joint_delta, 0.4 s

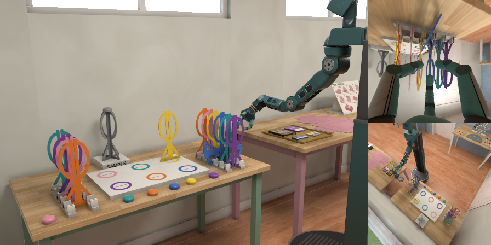R joints 15 41 53 47 -72 -161, 620 57 906, -8 86 -50, -91 14 39, 32, tips 0 -24 152, 21 12 152, -21 12 153. Torso joints 667. Base. Camera -602 1796 1416, 69 -69 -22, -71 -70 -2

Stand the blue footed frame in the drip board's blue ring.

R500499505499497504501t500500500i500500500m500500500 T468 B500500500
